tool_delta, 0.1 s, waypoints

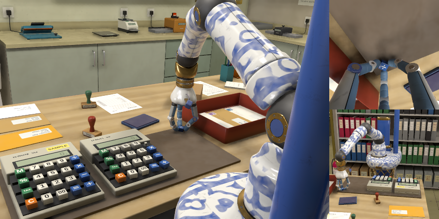R 83 462 1042, -1 100 0, -92 -1 39, 22, tips 0 -18 146, 17 9 147, -17 10 147. Base. Camera 487, 2 36 93, 100 -6 0

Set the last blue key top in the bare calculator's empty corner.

R504501499500500498484t500508496i489494494m510494494 B500500500
